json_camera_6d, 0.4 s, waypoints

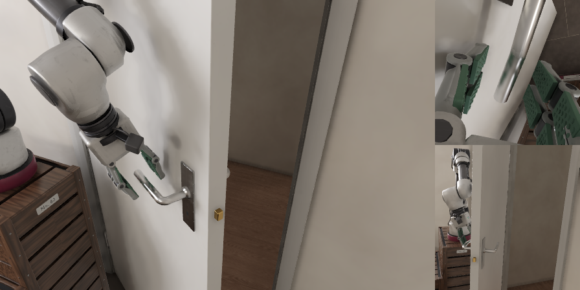R -152 64 640, 29 67 68, -76 60 -27, 52. Camera 1417, 3 -85 -52
{"arm": {"position": [-0.152, 0.064, 0.640], "rotation": [0.587, 0.441, -0.679, -0.757, 0.595, -0.269], "gripper": 0.052}}

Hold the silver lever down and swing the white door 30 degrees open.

{"arm": {"position": [-0.176, 0.030, 0.599], "rotation": [0.587, 0.439, -0.680, -0.758, 0.594, -0.270], "gripper": 0.096}}
